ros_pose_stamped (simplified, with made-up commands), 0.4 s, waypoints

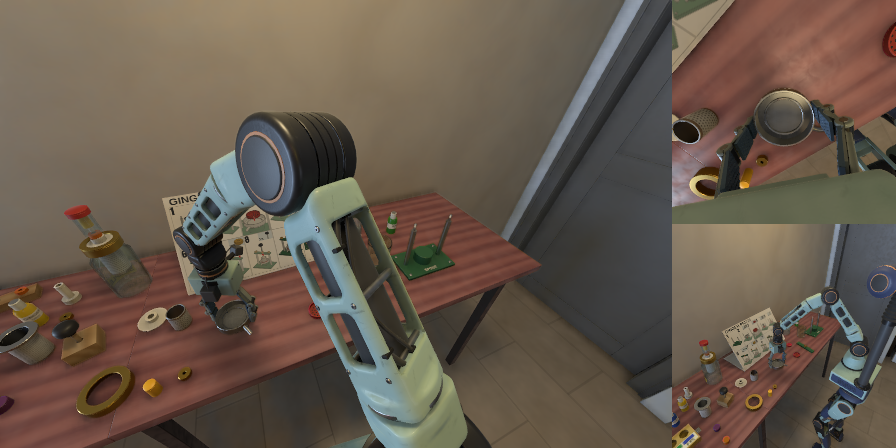R 436 294 985, 1 0 -100, -26 -97 -1, 91. Base. Camera 4 115 1574, 78 -19 -60, -24 -97 0
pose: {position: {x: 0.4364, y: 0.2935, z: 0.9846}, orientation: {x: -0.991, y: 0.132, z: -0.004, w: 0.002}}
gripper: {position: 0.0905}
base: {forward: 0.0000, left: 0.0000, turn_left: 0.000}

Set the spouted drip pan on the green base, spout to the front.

pose: {position: {x: 0.4649, y: 0.1556, z: 1.0381}, orientation: {x: -0.985, y: 0.173, z: 0.000, w: -0.002}}
gripper: {position: 0.0858}
